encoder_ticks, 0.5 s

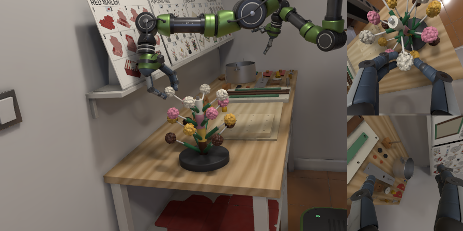R joints 37 -3 129 0 -107 0, 458 -505 309, 68 -52 -52, 41 -31 86, 126, tips 0 -75 146, 12 74 147, -12 74 147. L joints 21 51 46 -20 -88 -152, 646 474 262, -40 -18 -90, 49 78 -38, 31, tips 0 25 145, 12 -22 146, -12 -23 146. Torso joints 799. Base. Camera 191 1496 507, 38 -88 -29, -92 -36 -12
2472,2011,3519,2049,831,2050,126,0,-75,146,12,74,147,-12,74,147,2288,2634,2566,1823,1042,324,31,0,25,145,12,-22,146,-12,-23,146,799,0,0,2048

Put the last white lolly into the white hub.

2472,2011,3519,2049,831,2050,126,0,-75,146,12,74,147,-12,74,147,2293,2575,2648,1825,1025,303,16,0,15,142,12,-14,144,-12,-14,144,799,0,0,2048
